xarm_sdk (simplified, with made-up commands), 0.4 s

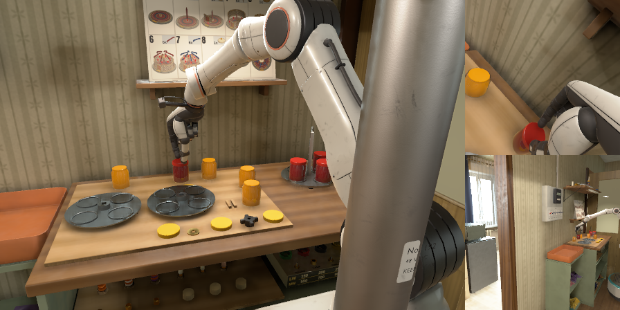R 791 190 100, 1 0 -100, 97 23 1, 16, tips 21 39 177, 22 88 178, 9 64 89, -15 61 79, -31 59 72. Base. Camera -219 321 443, 90 -28 -32, -30 -96 1
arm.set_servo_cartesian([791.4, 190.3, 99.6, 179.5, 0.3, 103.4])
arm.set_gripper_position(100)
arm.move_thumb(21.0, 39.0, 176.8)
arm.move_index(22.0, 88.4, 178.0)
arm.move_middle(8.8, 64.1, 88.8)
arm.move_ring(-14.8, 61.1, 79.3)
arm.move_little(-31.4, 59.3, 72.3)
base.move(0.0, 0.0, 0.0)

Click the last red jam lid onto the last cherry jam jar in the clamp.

arm.set_servo_cartesian([789.0, 190.1, 94.3, 180.0, 0.2, 103.4])
arm.set_gripper_position(4)
arm.move_thumb(22.8, 61.0, 170.7)
arm.move_index(24.8, 69.5, 172.0)
arm.move_middle(9.1, 63.5, 89.2)
arm.move_ring(-14.7, 61.2, 79.1)
arm.move_little(-30.3, 58.6, 72.6)
